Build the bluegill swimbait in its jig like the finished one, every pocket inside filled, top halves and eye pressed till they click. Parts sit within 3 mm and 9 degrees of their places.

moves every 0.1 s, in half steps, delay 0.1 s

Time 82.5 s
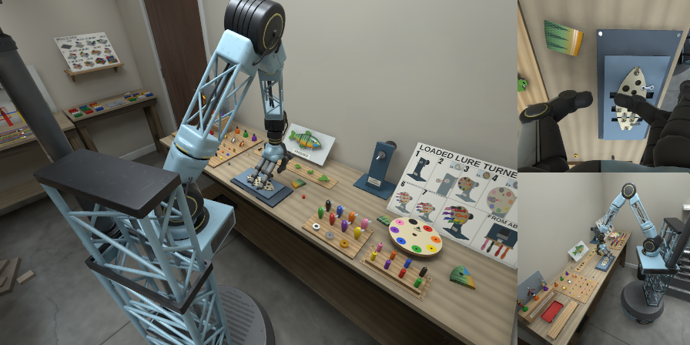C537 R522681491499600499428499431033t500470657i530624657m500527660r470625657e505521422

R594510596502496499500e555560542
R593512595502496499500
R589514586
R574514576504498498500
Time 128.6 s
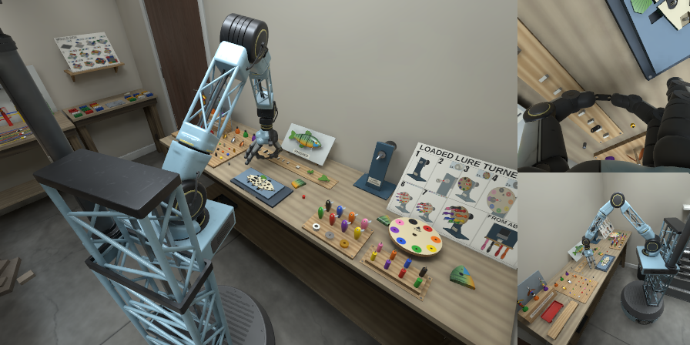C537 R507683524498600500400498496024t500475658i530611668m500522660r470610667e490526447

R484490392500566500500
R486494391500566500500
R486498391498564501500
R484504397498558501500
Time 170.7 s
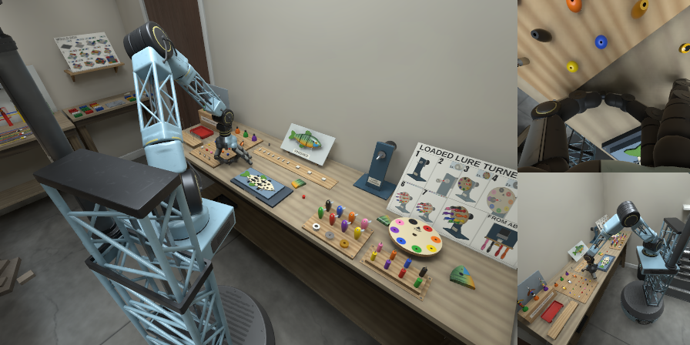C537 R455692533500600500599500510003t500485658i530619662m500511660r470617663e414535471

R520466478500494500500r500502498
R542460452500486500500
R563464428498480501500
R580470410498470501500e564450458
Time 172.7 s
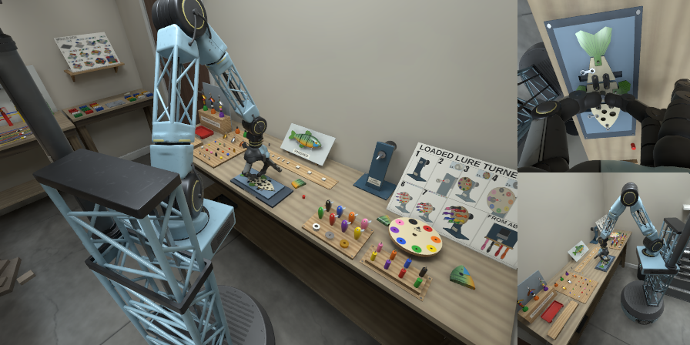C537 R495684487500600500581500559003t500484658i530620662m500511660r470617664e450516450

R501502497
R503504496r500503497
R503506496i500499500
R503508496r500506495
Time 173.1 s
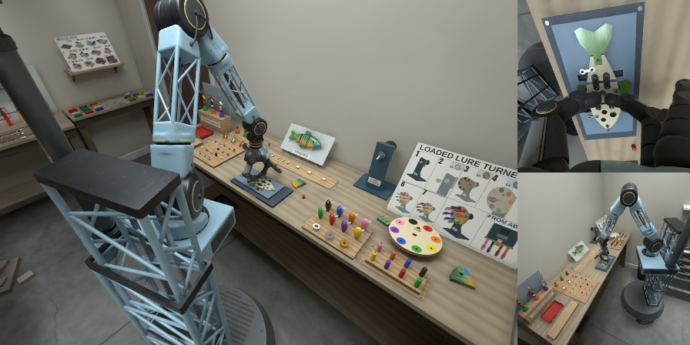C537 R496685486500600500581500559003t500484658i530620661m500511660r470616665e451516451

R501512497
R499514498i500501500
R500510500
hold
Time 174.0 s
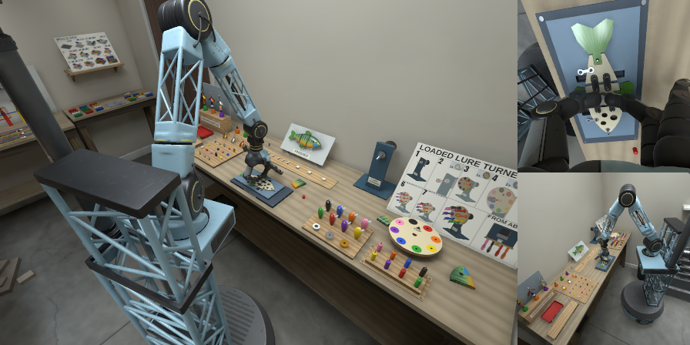C537 R496688486500600500581500559003t500484658i530619662m500511660r470619662e452517452

Rt500499500m500501500
R500500500
Rt500498500m500502500
Rt500495500i500503498m500506500r500504497
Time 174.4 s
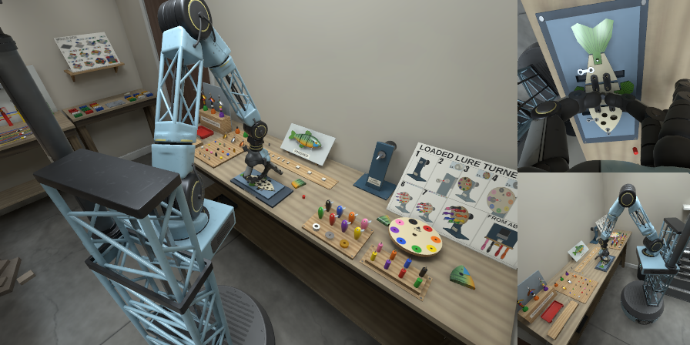C537 R496688486500600500581500559005t500484658i530620661m500512660r470618663e452517452

Rt500494500i500504497m500507500r500506495
Rt500496500i500503497m500506500r500506495
hold
Rr500502498
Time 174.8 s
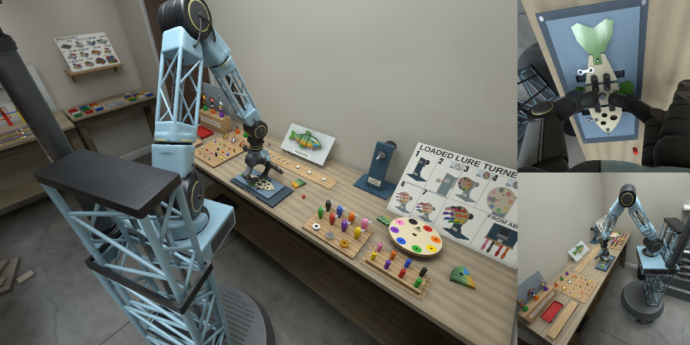C537 R496688486500600500581500559016t500479658i530623658m500518660r470623659e452517452

Rt500499500i500501499
Ri500501499r500502498
R507490496m500502500r500503497
R518472490
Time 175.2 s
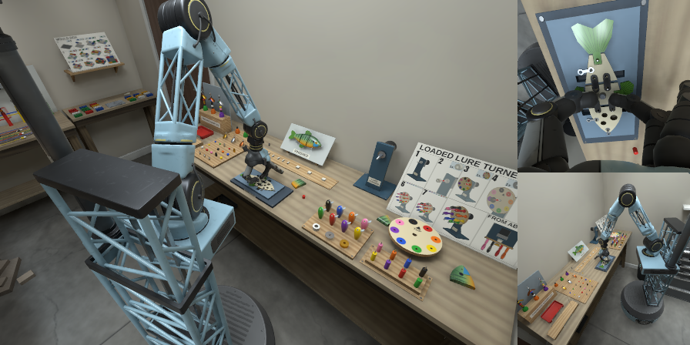C537 R496688486500600500581500559017t500479658i530624657m500519660r470622659e452517452

R541464479m500501500
R567470465m500499500e526488477
R593484453m500499500e547498486
R607494445e561504491
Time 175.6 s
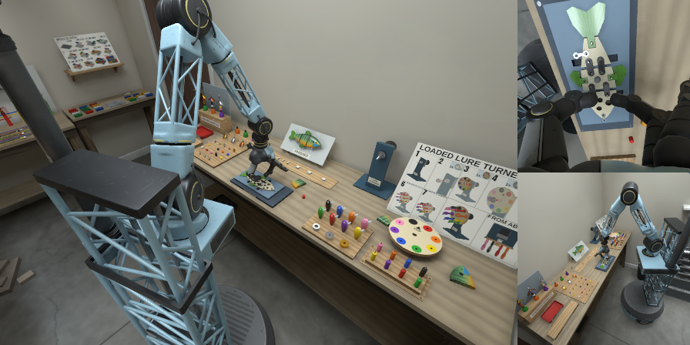C537 R506682481500600500581500559018t500478658i530625657m500520660r470622659e457514447

R612502443e570512494
R613506444500500500500e575516495
R610512444e575520495
R607514445
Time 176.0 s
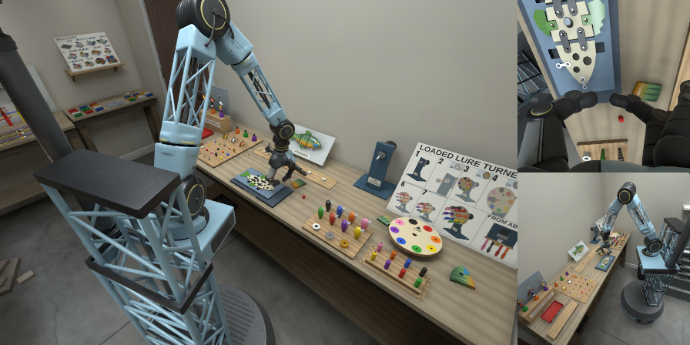C537 R528682469500600500581500559018t500478658i530625657m500520660r470622659e472517445

R597518449
R584514458
R559512470
R528506485
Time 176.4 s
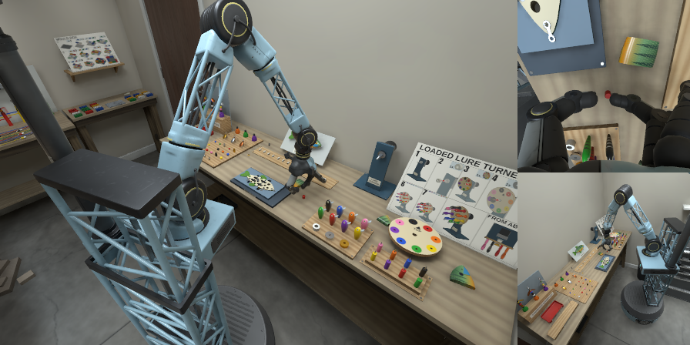C537 R547685460499600500581500559018t500478658i530625657m500520660r470622659e484521444

hold
hold
hold
hold
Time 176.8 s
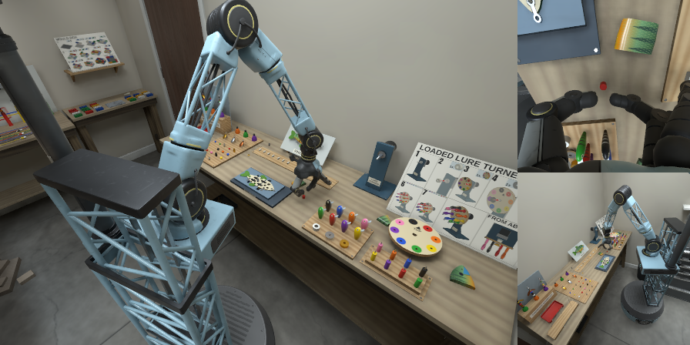C537 R549686459500600500581500559018t500478658i530625657m500520660r470622659e485522444

R496518505t500499500m500501500
R493536508
R495538507
R499524503t500499500m500501500
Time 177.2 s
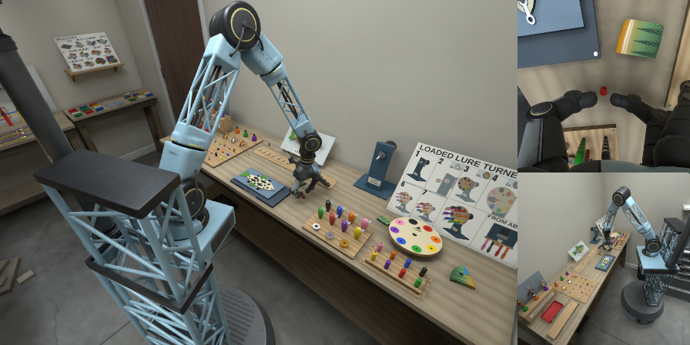C537 R548691460500600500581500559020t500477658i530625657m500520660r470622659e488524446

hold
R500504500
hold
hold
hold
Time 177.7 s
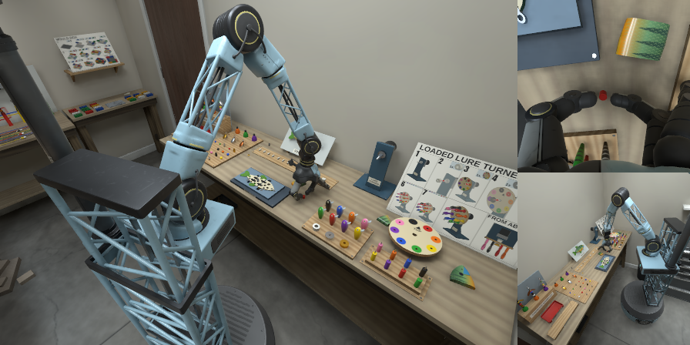C537 R548692460500600500581500559021t500477658i530625657m500521660r470622659e489525447

Rt500504500m500496500r500502498
Rt500505500m500495500
Rt500505500m500495500
Rt500504500m500495500r500503497
Rt500503500m500495500
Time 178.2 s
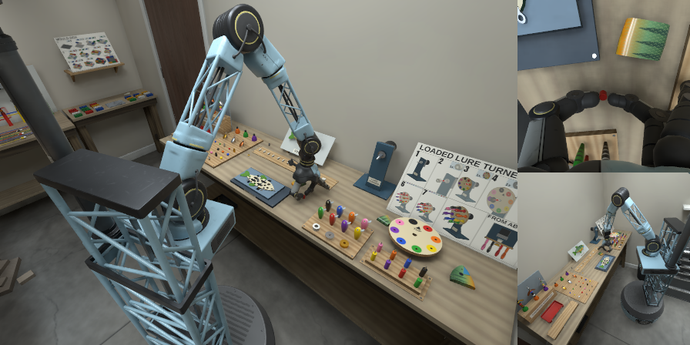C537 R548692460500600500581500559010t500482658i530625657m500515660r470621660e489525447

Rt500503500m500495500
Rt500504500m500495500
Rt500500499m500499499
R500500500i500496503m500498498r500502498
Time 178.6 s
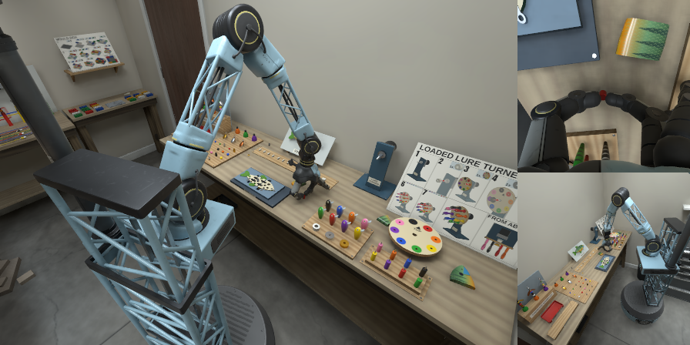C537 R548692460500600500581500559006t500483659i530625657m500513661r470621661e489525447

Rt500500498i500495505r500501499
Rt500502499i500495504m500497499r500500499
Ri500495504r500501499
Ri500498501
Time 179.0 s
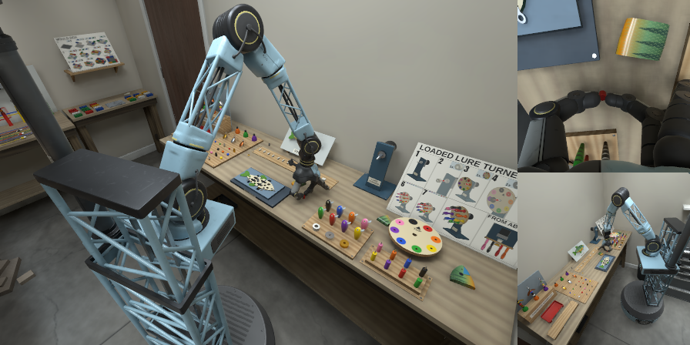C537 R548692460500600500581500559006t500483658i530616664m500512660r470617664e489525447

hold
hold
R489482506i500506495r500503498
R474464515
R445456528
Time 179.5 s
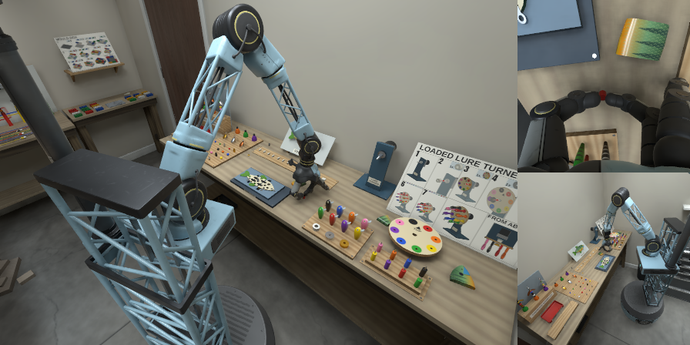C537 R547690461500600500581500559006t500483658i530614666m500512660r470618663e485523446

R418462541
R397468553497500499500
R386472558e423468492
R386480558e439472485
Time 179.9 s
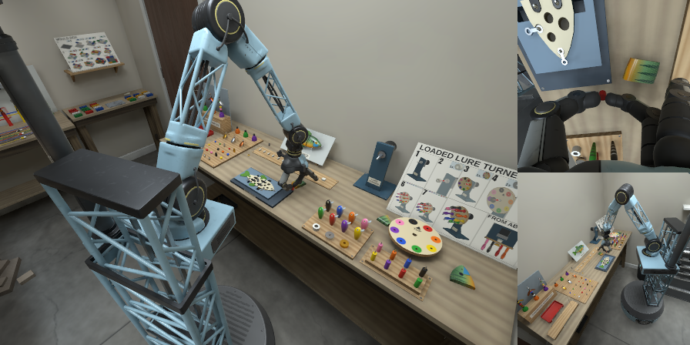C537 R530683469501600500581500559006t500483658i530615665m500512660r470619662e469516445

R395488554498500501500e446482493
R415502545
R436516533
R468516516
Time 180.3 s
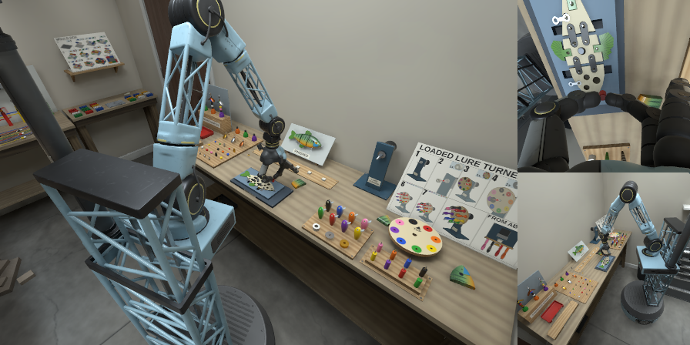C537 R510681479501600499581500559006t500483658i530615665m500512660r470619662e460514446

hold
hold
hold
hold
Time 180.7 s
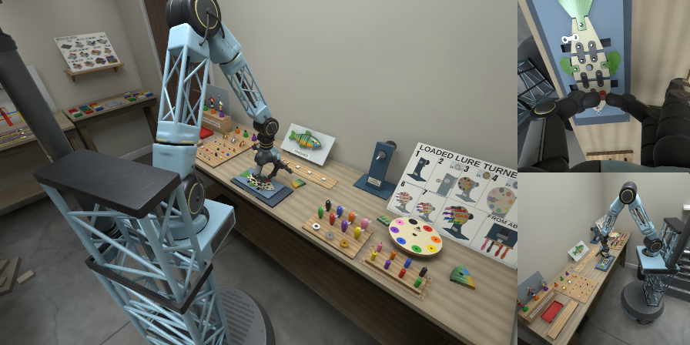C537 R507683481501600499581500559006t500483658i530615665m500512660r470619662e460514446

R504506498
R506510494
R506510494i500505496
Rm500498499
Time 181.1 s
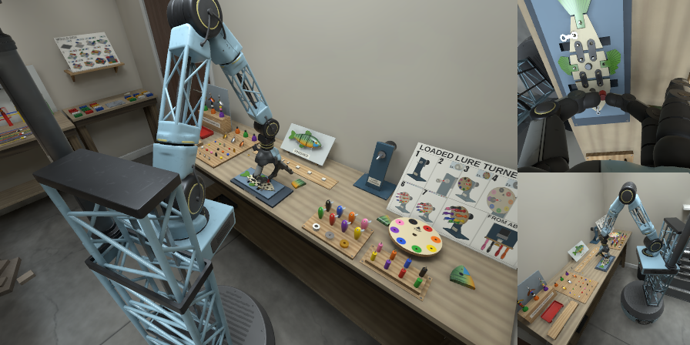C537 R508684480501600499581500558006t500483658i530615665m500512660r470619662e461515447

R499502498i500505496r500501499
R501504497t500501499i500504496
R503506496
R503508496r500499500
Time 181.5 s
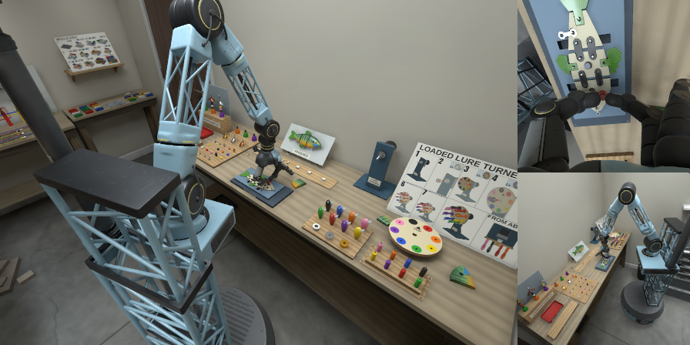C537 R509685479501600499581500559006t500483658i530618663m500512660r470620661e462516447

R503512496i500504496
R502514499
R500510500r500501499
Ri500506495
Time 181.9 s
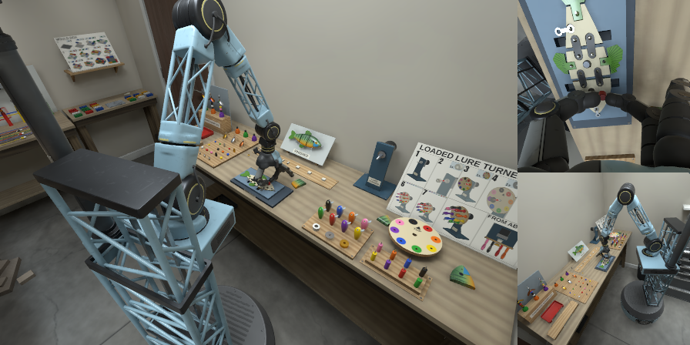C537 R509687479500600499581500559006t500483658i530616664m500512660r470619661e464517449

hold
hold
Rt500501500i500502499m500499500
Rt500500501i500498502m500499500
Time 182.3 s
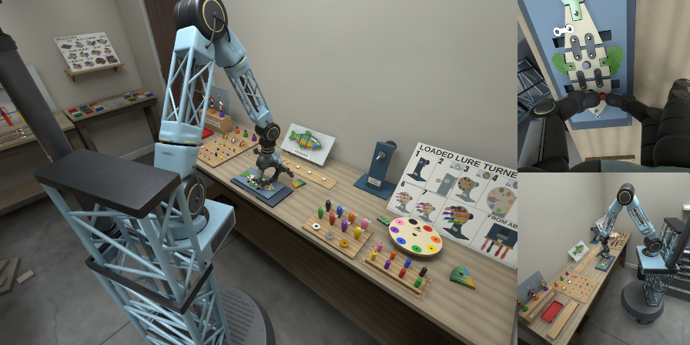C537 R509688479501600499581500559006t500483658i530619662m500512660r470619661e464517449

Rt500499500m500501500
hold
Rt500498500m500503500
Rt500495500i500504497m500506500r500503498
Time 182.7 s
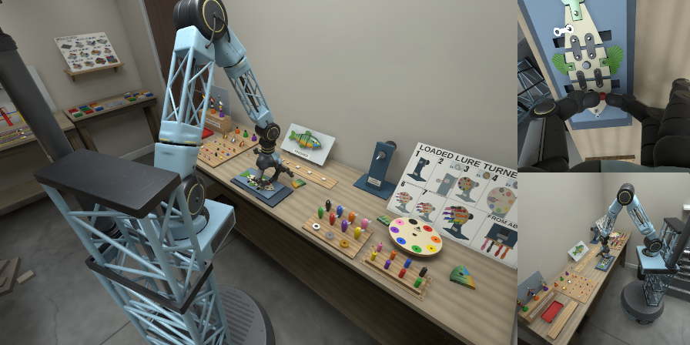C537 R509688479501600499581500559008t500482658i530617664m500513660r470619661e464517449

Rt500494500i500506495m500508500r500504497
Rt500496500i500506495r500504497
Ri500504496
hold
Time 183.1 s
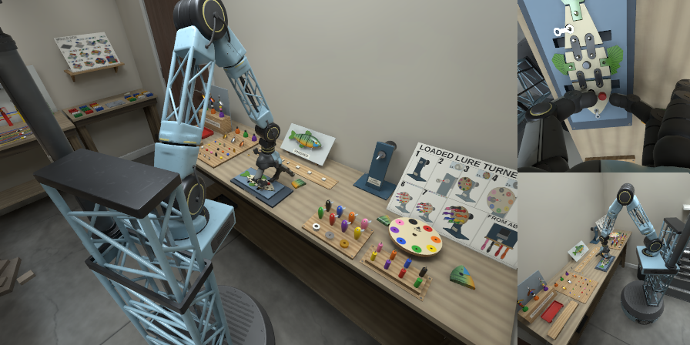C537 R509688479501600499581500559020t500477658i530622659m500520661r470624658e464517449

Ri500502498
hold
R498490508500502500500i500503497
R494470522500506500500i500505496
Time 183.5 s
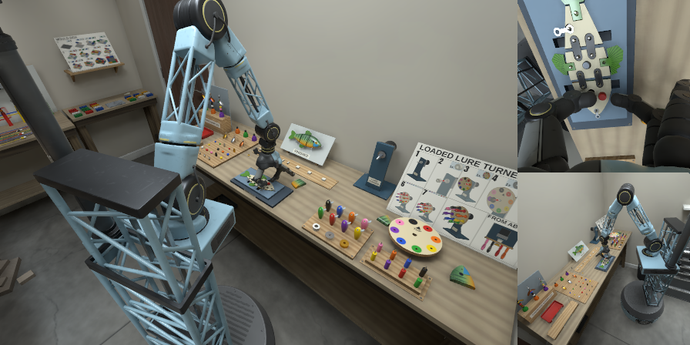C537 R509687479500600499581500558022t500476658i530621660m500521661r470624657e463517449

R483458548500514500500t500501499
R472456577500526500500
R465462602500536500500
R461466615500544500500
